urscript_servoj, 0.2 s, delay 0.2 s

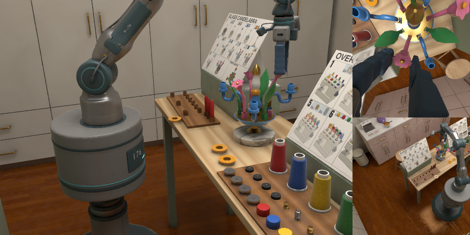R joints -14 35 69 -2 75 19, 662 149 1021, 3 -2 -100, 8 100 -2, 37. Torso joints 90. Base. Camera 735 -1112 1330, -32 88 -36, 94 33 -5
servoj([-0.2424, 0.6175, 1.1982, -0.0290, 1.3023, 0.3340])
rq_move(149)
set_torso([0.090])
set_base([0.000, 0.000, 0.0000])

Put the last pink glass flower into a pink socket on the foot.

servoj([-0.2426, 0.6296, 1.2187, -0.0293, 1.2702, 0.3349])
rq_move(172)
set_base([0.000, 0.000, 0.0001])
